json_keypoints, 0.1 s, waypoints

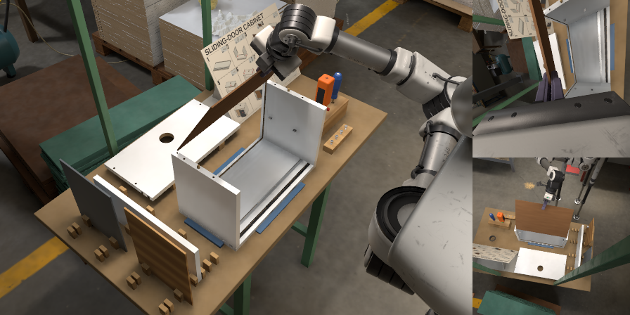R 724 -251 457, 50 -24 -83, -86 1 -51, 4. Base. Camera 201 508 1114, 43 -54 -72, -78 -63 1
{"arm": {"points": [663.9, -222.1, 556.8, 733.8, -250.8, 462.8, 713.4, -250.7, 450.6]}, "base": [0.0, 0.0, 0.000]}

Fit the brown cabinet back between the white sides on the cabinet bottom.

{"arm": {"points": [661.3, -220.4, 547.1, 731.9, -249.4, 453.9, 715.0, -249.3, 443.2]}, "base": [-0.3, 0.5, 0.000]}
